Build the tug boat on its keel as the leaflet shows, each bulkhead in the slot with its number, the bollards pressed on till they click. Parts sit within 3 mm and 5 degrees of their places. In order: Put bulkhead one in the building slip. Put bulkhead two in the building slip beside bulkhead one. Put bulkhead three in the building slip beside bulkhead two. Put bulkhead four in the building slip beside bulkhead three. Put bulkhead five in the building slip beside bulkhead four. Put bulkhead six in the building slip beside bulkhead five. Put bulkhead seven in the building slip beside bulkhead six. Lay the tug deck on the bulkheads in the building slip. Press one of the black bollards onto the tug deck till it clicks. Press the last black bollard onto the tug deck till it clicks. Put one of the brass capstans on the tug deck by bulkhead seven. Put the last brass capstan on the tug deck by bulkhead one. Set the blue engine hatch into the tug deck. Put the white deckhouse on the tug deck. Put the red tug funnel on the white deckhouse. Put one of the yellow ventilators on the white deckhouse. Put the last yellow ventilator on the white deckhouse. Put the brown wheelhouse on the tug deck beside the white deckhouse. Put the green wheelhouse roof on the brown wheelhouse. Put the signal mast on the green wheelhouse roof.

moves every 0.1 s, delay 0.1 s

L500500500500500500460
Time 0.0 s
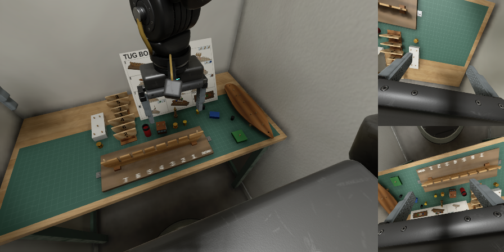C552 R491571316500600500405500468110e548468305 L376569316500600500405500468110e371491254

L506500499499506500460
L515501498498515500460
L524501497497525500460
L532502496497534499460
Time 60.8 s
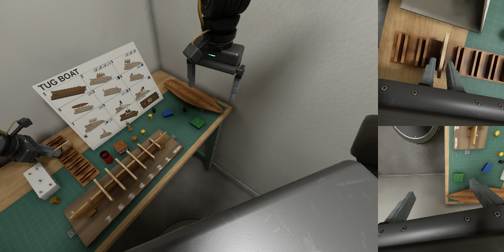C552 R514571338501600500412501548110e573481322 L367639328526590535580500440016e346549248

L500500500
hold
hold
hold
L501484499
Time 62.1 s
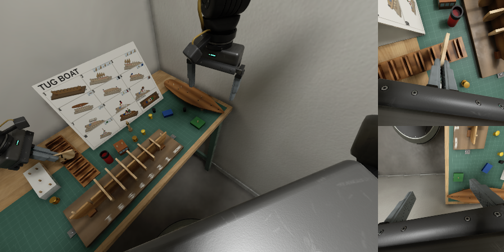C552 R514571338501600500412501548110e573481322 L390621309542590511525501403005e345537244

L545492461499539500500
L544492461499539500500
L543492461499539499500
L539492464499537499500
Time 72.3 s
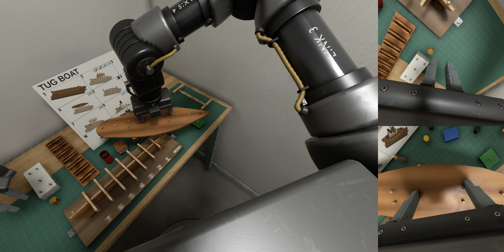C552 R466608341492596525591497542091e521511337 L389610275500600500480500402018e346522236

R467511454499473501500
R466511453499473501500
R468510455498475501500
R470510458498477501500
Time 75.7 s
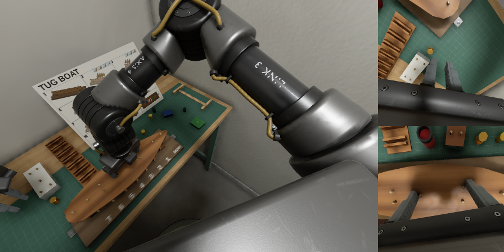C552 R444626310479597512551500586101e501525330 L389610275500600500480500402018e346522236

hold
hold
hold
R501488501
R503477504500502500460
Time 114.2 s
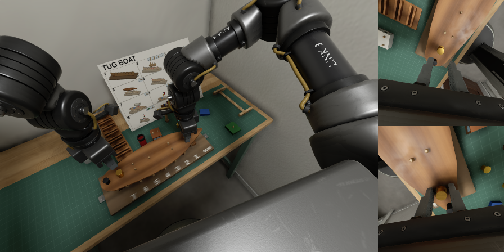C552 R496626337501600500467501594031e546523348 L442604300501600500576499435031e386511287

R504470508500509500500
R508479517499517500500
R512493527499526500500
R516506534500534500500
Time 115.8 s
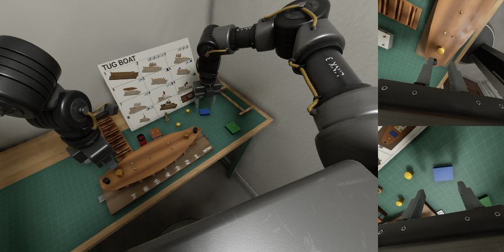C552 R519634386500600499599500515066e562541352 L442604300501600500576499435031e386511287

R501519502501502500500
hold
R499500499
hold
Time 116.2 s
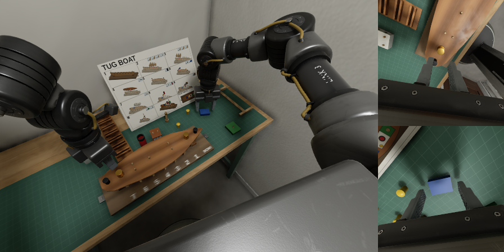C552 R519641387500600500599500511066e562544352 L442604300501600500576499435031e386511287

hold
hold
R500505500
R500510500
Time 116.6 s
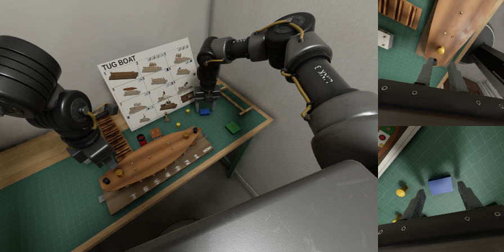C552 R519642387500600500599500511066e562545352 L442604300501600500576499435031e386511287

R500511500
R500509501
R500508500
R500507499
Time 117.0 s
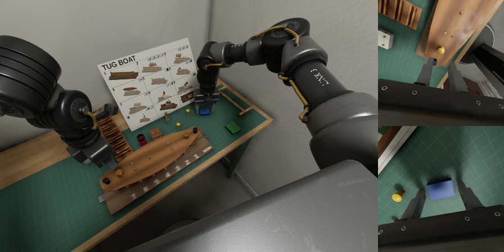C552 R519646387500600500599500511066e561548352 L442604300501600500576499435031e386511287

R500504500
R500501500
hold
R500499500500500500470
R500500500
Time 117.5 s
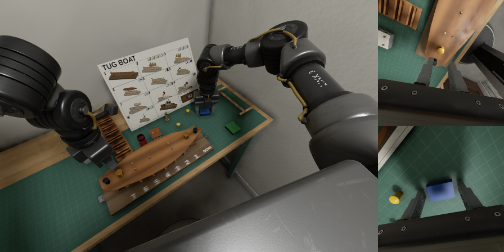C552 R519647387500600500599500511066e561549353 L442604300501600500576499435031e386511287

hold
hold
hold
hold
R500485500e502487500 L488498506
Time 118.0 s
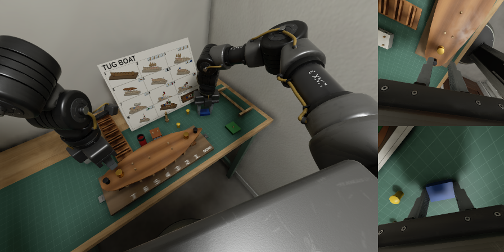C552 R519647387500600500599500512047e561549353 L442604300501600500576499435031e386511288

R500469500e505475499 L475495513
R498456498500499500500 L461493519
R496452494500497500500 L453492524
R489454487500491500500 L449491527
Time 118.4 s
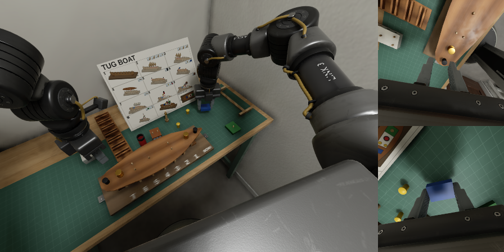C552 R519633387499600501599500513047e563536352 L430602306501600499576499435031e376511280

R482463477499483500500 L449491527e484490479
R471476465499474500500 L448491528e491485482
R463488455500468500500 L450490527e493492488
R459496450500465500500 L459493521
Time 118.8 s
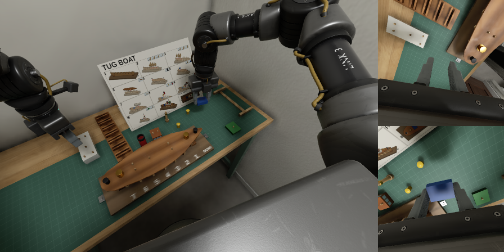C552 R509620376499600500591501541047e559527350 L408598318501600499576499435031e371508273

R458498449499463500500 L469495516
R459499449499463499500 L484498509501500501500
R459499450500463500500
R459499449500464500500
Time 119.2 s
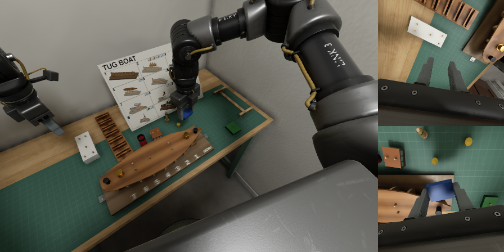C552 R491619354500600500557500582047e545524348 L397597324501600500576499435031e370509271

R459499450499465500500
R458499450499464500500e454492485
R458499449500463500500
R459499449500464500500
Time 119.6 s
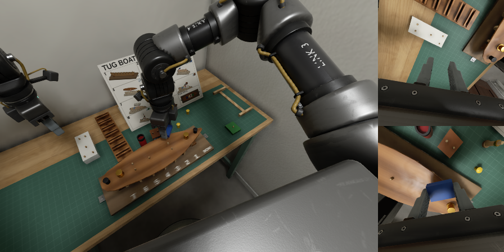C552 R473619333500600500507500600047e525521342 L397597324500600500576500435031e370509272

R460499450499464500500
R462499453499466501500
R466500459500471501500
R477508472500480500500
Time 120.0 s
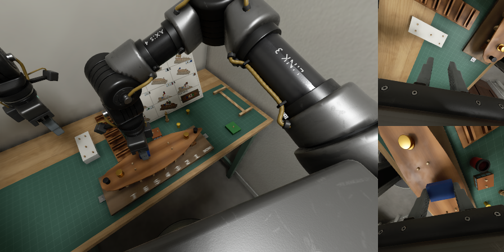C552 R457619313500600499457500590047e506520332 L398597324500600500576500435031e370509272

R488515484500489500500
R496512494500496501500
hold
hold
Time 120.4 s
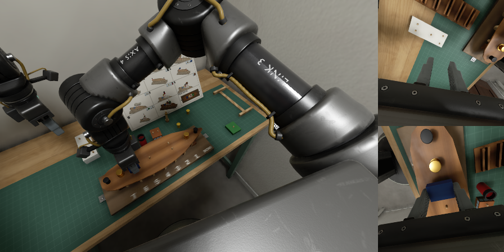C552 R452623306500600500444500583047e501523329 L398597324500600500576500435031e370509272

hold
hold
R500501500
R501503500
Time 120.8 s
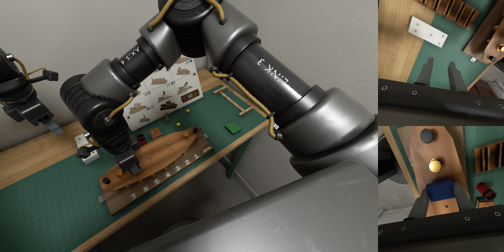C552 R452623307499600500444500583047e501523329 L398597324500600500576500435031e370509272

R501504500
R500505500
R500505500 L500499500
R500505500
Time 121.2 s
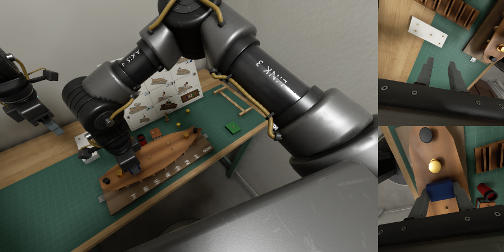C552 R452625306500600500444500583047e500525329 L397597324500600500576500435031e370509272

R500506500
R500505500
hold
R500501500
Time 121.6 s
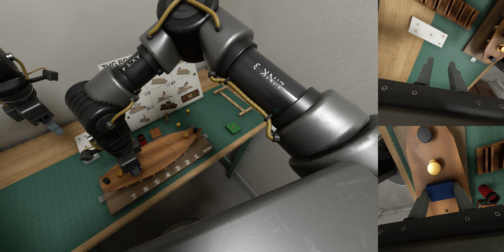C552 R452627307500600500444500583047e500526329 L397596324500600500576500435031e370509272

hold
hold
R500501500500500500510
R500500500
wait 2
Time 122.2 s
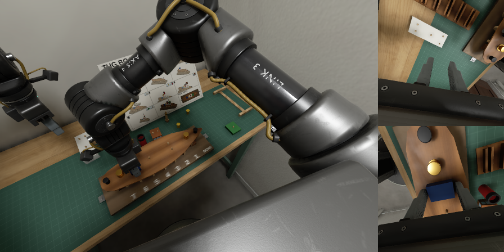C552 R452627307500600500444500583057e500526329 L398596324500600500576500435031e370509272

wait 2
R501487501 L499509503500492500540
R503475503 L497519506500482500540
R513474512 L496527509500473500540
R525479521 L495532511500468500537
